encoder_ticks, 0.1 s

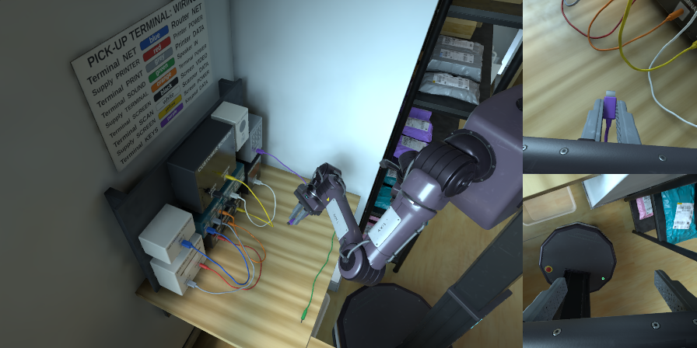R joints -5 14 -53 115 -7 -108 40, 262 -20 110, 2 -17 -99, 35 -92 16, 110. L joints -6 35 -21 105 -9 -99 121, 393 355 91, 3 56 -83, 100 -5 0, 15. Torso joints 915. Base. Camera -182 835 1110, 59 -35 -73, -51 -86 0
1993,2211,1444,3356,1974,824,2498,110,1984,2451,1807,3244,1940,923,3430,15,915,0,0,2048

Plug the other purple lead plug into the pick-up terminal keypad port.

1993,2211,1445,3356,1974,824,2498,110,2010,2461,1796,3256,1904,949,3378,0,915,0,0,2048
